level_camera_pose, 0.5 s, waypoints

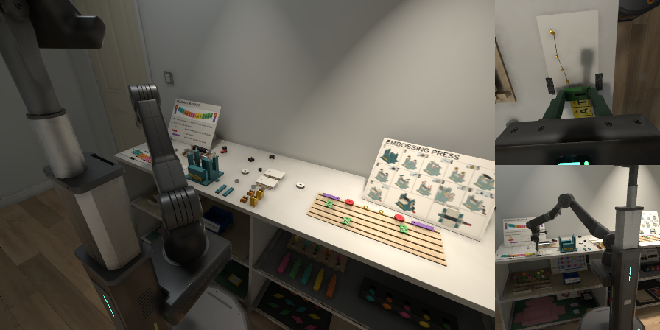R -479 603 1154, 0 100 0, -52 0 -86, 45. Base. Camera 654, 1 49 87, 100 -1 0
R380651539500600500448500414045 B500500500

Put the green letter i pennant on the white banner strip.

R378656540500600500448500414035
